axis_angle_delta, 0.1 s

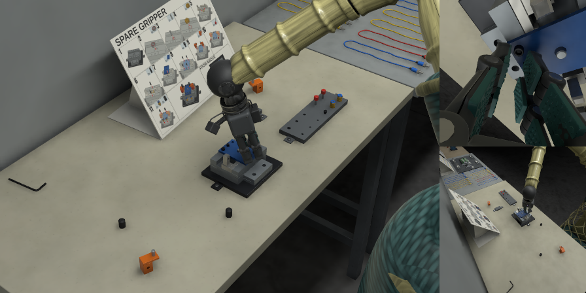R 691 -299 85, -20 -21 -96, 75 -66 0, 16. Base. Camera -110 747 1164, 51 -59 -63, -75 -66 0

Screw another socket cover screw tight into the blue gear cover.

position: 0.6 -0.4 0.0; rotation: 0.00 0.00 1.00 27.5; gripper: 1.7
base: 0.0 0.0 0.0
